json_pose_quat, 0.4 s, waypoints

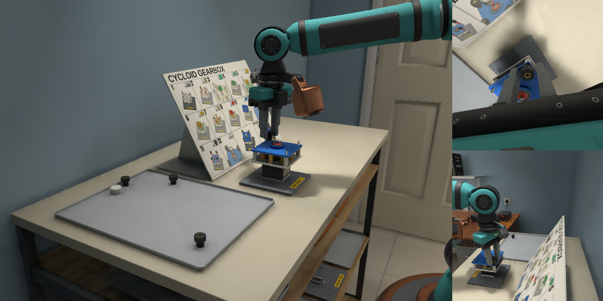R 551 271 117, 1 0 -100, -19 -98 -1, 28. Base. Camera -6 1088 399, 62 -72 -32, -76 -65 0
{"arm": {"position": [0.551, 0.271, 0.117], "rotation": [0.003, -0.995, 0.097, -0.002], "gripper": 0.028}, "base": [0.000, 0.000, 0.000]}

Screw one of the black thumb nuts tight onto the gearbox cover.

{"arm": {"rotation": [0.003, -0.999, -0.041, 0.000], "gripper": 0.000}, "base": [0.001, 0.000, 0.001]}
